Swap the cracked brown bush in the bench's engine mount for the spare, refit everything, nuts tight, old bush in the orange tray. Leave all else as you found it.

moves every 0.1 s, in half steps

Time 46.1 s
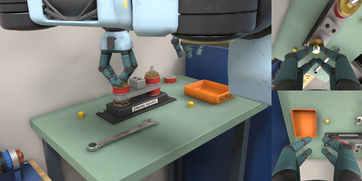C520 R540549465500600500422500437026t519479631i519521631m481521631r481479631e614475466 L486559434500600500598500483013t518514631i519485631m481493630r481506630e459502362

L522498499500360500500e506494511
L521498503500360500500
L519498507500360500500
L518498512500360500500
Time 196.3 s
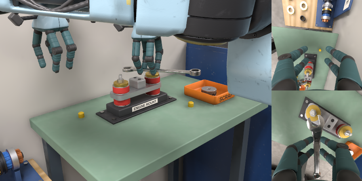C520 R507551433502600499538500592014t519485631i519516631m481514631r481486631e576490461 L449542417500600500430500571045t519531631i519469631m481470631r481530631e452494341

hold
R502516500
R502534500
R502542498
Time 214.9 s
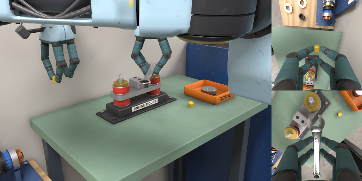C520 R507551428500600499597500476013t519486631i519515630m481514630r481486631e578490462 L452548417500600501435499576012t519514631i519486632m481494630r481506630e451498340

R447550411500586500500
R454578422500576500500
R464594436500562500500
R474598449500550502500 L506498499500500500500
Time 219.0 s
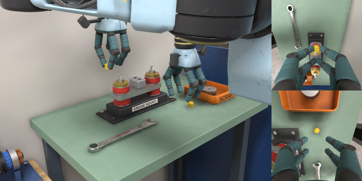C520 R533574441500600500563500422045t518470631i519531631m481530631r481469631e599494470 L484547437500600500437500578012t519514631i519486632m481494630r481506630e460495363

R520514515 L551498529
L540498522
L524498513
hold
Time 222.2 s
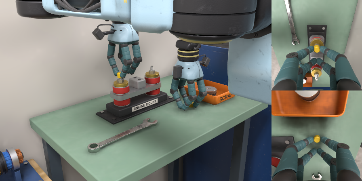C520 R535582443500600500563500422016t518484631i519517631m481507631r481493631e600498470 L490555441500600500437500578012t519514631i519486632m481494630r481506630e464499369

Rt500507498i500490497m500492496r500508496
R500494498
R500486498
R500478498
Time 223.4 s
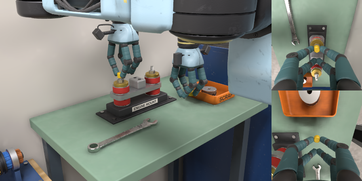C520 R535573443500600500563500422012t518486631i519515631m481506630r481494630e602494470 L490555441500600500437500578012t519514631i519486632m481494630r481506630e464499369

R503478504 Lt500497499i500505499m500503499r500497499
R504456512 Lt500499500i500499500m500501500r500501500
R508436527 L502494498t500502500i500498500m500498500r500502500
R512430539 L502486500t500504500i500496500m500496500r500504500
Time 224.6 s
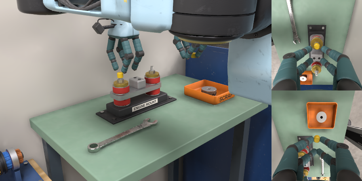C520 R539548458500600500563500422012t518486631i519515631m481506630r481494630e614485469 L491551441500600500437500578022t519519631i519481631m481482631r481518631e464497369

hold
hold
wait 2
L500500498t500495500i500505500m500504500r500496500
hold
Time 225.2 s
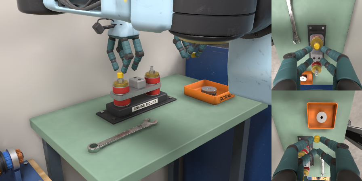C520 R539548458500600500563500422012t518486631i519515631m481506630r481494630e614485469 L491551441500600500437500578018t519517631i519483631m481483631r481517631e464497369

L500502498t500495500i500505500m500504500r500496500
L502502498t500495500i500505500m500504500r500496500
L502502498t500495500i500505500m500504500r500496500
L502504498t500495500i500505500m500504500r500496500
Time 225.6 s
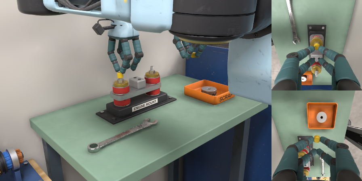C520 R539548458500600500563500422012t518486631i519515631m481506630r481494630e614485469 L491552441500600500437500578006t519510631i519488631m481488631r481512631e464497369

L500506498t500495500i500505500m500504500r500496500
L500510498t500495500i500505500m500504500r500496500
L500514498t500496500i500505500m500504500r500496500
L499520496i500506500m500504501r500496501
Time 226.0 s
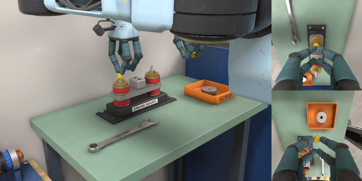C520 R539548458500600500563500422012t518486631i519515631m481506630r481494630e614485469 L491553441499600500437499578000t519507632i519491632m481492631r481508631e464498369

L499524496m500504500r500496500
L499528496t500493497i500511495m500508496r500492496
L500530498t500486494i500519490m500517491r500483491
Lt500481491i500526485m500523486r500477486
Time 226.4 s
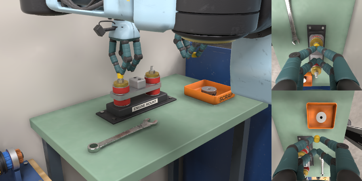C520 R539548458500600500563500422012t518486631i519515631m481506630r481494630e614485469 L491553441498600500437499578000t519507631i519492631m481494631r481506631e464498370

R498500500 L497520496
L499508496
L499498496r500479487
L499488496
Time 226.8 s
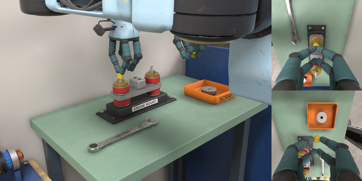C520 R539548458500600500563500422012t518486631i519515631m481506630r481494630e614485469 L491553441499600500437500578000t519507631i519491632m481495630r481505630e464498370

L499488496
Rt500504498i500491497
Lt500488493i500523487m500519489r500481489
Lt500487493i500524486m500520488r500480488
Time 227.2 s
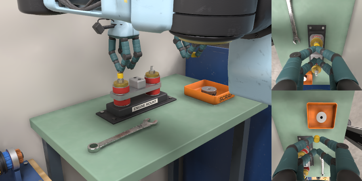C520 R539548458500600500563500422012t518486631i519514631m481506630r481494630e615485469 L491551441500600500437500578000t519503630i519493631m481495630r481505630e464497369

Lt500486492i500525485m500522487r500479487
hold
hold
R477498493 L501480478t500490494i500521488m500518490r500483490
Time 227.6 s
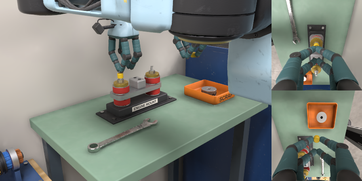C520 R539548458500600500563500422012t518486631i519514631m481506630r481494630e615485469 L491551441500600500437500578000t519503630i519493631m481495630r481505630e464497369

R452496491 L498466458t500506499i500502496m500500497r500500497
R425496487 L495466424t500525501i500481500m500479501r500521501
R409496485 L491476398t500530501i500472500m500471501r500529501
R405496484 L491484380
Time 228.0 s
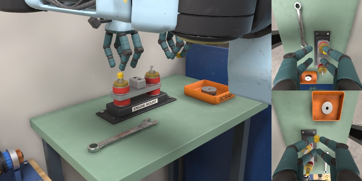C520 R525548457501600500563499422012t518486631i519514631m481506630r481494630e603485469 L490546428500600501437499578035t519527631i519476631m481476631r481524631e458495360

R409496485 L492486374t500512500r500515500
R421496487 L494488378t500503500i500494500m500494500
R432496490 L495490385
R446496492 L497492399
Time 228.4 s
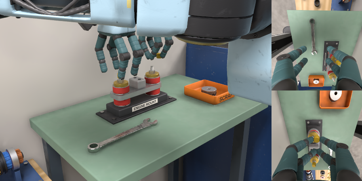C520 R511547455501600500563499422012t518486631i519514631m481506630r481494630e588485465 L488544407500600502437499578051t519534631i519466631m481467631r481533631e452495341

R457498494 L497492411t500499500
R475498496 L498492430i500501500e497494438
R490498497 L498494444
L501496465
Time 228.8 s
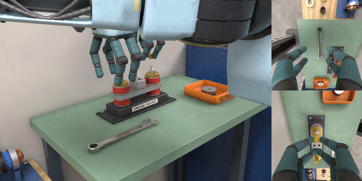C520 R506547454500600500563500422012t518486631i519514631m481506630r481494630e582486463 L487543394500600501437499578050t519533631i519467631m481467631r481533631e451495328

hold
hold
hold
hold
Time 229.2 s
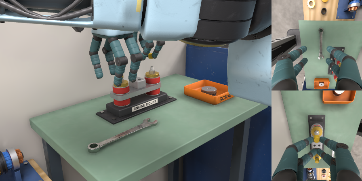C520 R506547454500600500563500422012t518486631i519514631m481506630r481494630e582486463 L487543393500600500437500578050t519533631i519467631m481467631r481533631e451495326

hold
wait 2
R504500501 L504498501
hold
hold
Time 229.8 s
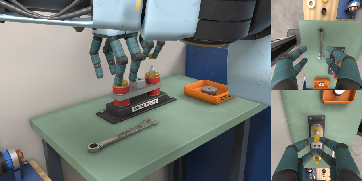C520 R506547454500600500563500422012t518486631i519514631m481506630r481494630e583486463 L487543393500600500437500578050t519533631i519467631m481467631r481533631e451495327

hold
hold
R502510498
R504524497
R504532497
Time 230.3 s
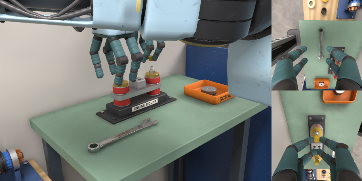C520 R506549454500600500563500422012t518486631i519514631m481506630r481494630e582486463 L487543393500600500437500578050t519533631i519467631m481467631r481533631e451495327

R504532497
R502528500
R502524500
R502516500
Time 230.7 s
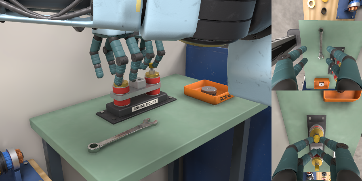C520 R506555454500600500563500422012t518486631i519514631m481506630r481494630e582489464 L487543393500600500437500578050t519533631i519467631m481467631r481533631e451495327

hold
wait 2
Rt500502500i500495499m500497499r500503499
Rt500501500i500501500m500501500r500501500
R502492498t500498500i500502500m500502500r500498500
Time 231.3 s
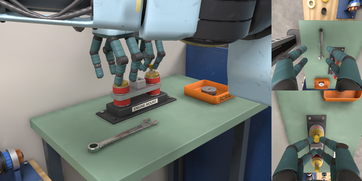C520 R507555454500600500563500422014t518485631i519515631m481507631r481493631e582489464 L487543393500600500437500578050t519533631i519467631m481467631r481533631e451495327

R502484498t500496500i500504500m500504500r500496500
R502478498t500495500i500504500m500504500r500495500
R504478499t500497500i500503500m500506500r500494500e502484498
R504484499t500501500i500501500m500508500r500492500
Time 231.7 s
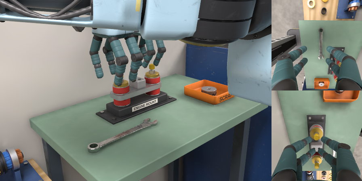C520 R507552454500600500563500422022t518480631i519519631m481512631r481488631e582488463 L487543393500600500437500578050t519533631i519467631m481467631r481533631e451495327

Rt500501500m500507500r500493500
hold
hold
hold
R502500500t500505500i500496500m500496500r500504500
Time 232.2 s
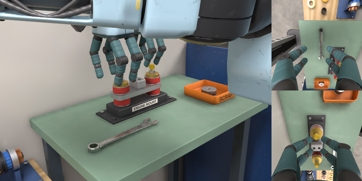C520 R507551454500600500563500422021t518482631i519519631m481518631r481482631e582487463 L487543393500600500437500578050t519533631i519467631m481467631r481533631e451494327

R502500502
R502502502t500505500i500496500
Rt500505500i500496500m500496500r500504500
R502502500t500505500i500496500m500496500r500504500
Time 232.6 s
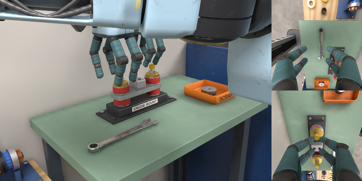C520 R507552454500600500563500422011t518487631i519515631m481514631r481486631e582487463 L487543393500600500437500578050t519533631i519467631m481467631r481533631e451494327

R502502500t500505500i500496500
R502506500t500505500i500496500m500496500r500504500
R502510500t500505500i500496500m500496500r500504500
R504514499t500504500i500496500
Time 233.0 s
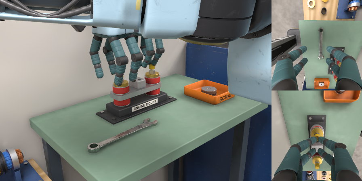C520 R506552455500600500563500422001t518493631i519511631m481509631r481491631e582487463 L487543393500600500437500578050t519533631i519467631m481467631r481533631e451494327

R504518497i500495500m500496500r500504500
R504524497m500496501r500504501 L502500500
R504528499i500494500
R504528499t500504498i500495498m500497498r500503498
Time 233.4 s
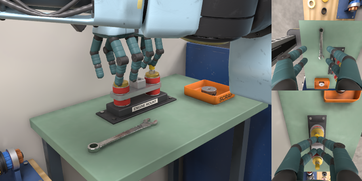C520 R506553454500600501563501422000t519493631i519509632m481507632r481493632e582487463 L488543393500600500437500578050t519533631i519467631m481467631r481533631e451494327

Rt500510496i500486494m500488493r500512493
R504518499t500515492i500478488m500480487r500520487
R504506499t500517492i500476487m500478487r500522487
R504496499
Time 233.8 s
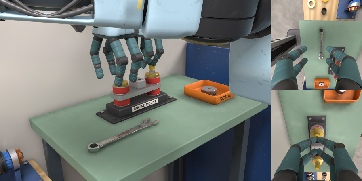C520 R506553454501600501563500422000t519493631i519509631m481505630r481495630e581487463 L487543393500600500437500578050t519533631i519467631m481467631r481533631e451495327

R504486499
hold
R504486497
Ri500479488m500480488r500520488
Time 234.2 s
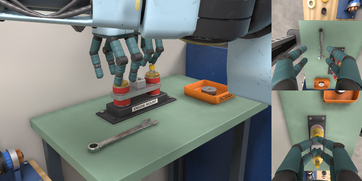C520 R507551454500600500563500422000t519497630i519507631m481505630r481495630e582487463 L487543393500600500437500578050t519533631i519467631m481467631r481533631e451494327

Ri500478487m500479487r500521487
R502500500
hold
hold
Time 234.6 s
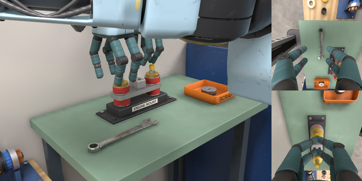C520 R506551454500600500563500422000t519497630i519507630m481505630r481495630e582487463 L487543393500600500437500578050t519533631i519467631m481467631r481533631e451494327

R522482497t500510495i500482490m500483490r500517490
R542466494t500494499i500499497m500501497r500499497
R575464489t500475502i500520501m500522501r500479501
R601476485t500470501i500527501m500529501r500471501
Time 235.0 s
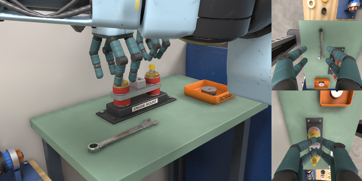C520 R512547453500600500563500422003t519490630i519509629m481509629r481491629e588484465 L487543393500600500437500578050t519533631i519467631m481467631r481533631e451494327

R621484482r500474502
R625488484m500515500r500485500
R621488482m500506500r500494500
R613490484i500502500
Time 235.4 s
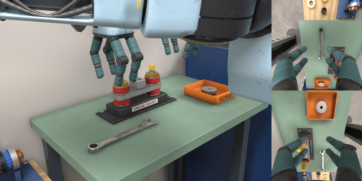C520 R534544451499600500563501422051t519466631i519533631m481533631r481467631e608483469 L488543393500600500437500578050t519533631i519467631m481467631r481533631e451494327

R601490485t500501500m500500501
R587492487m500499500
R571494490m500499500
R555494492
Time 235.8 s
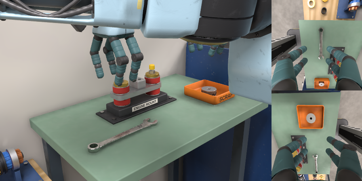C520 R550543448499600500563501422050t519467631i519533631m481533631r481467631e624485468 L488543394500600500437500578050t519533631i519467631m481467631r481533631e451494327

R535496493
R516498496
hold
hold
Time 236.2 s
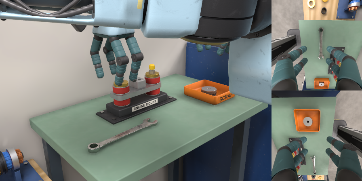C520 R554543448500600500563500422050t519467631i519533631m481533631r481467631e628486467 L488543394500600500437500578050t519533631i519467631m481467631r481533631e451494327

hold
hold
hold
hold
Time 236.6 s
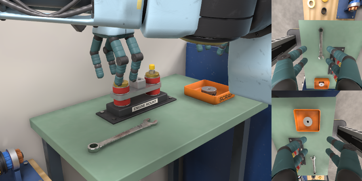C520 R554543448500600500563500422050t519467631i519533631m481533631r481467631e628486467 L488543394500600500437500578050t519533631i519467631m481467631r481533631e451494327

hold
hold
hold
hold
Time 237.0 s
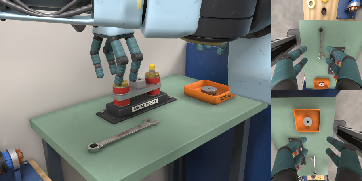C520 R554543448500600500563500422050t519467631i519533631m481533631r481467631e628486467 L488543394500600500437500578050t519533631i519467631m481467631r481533631e451494327

done
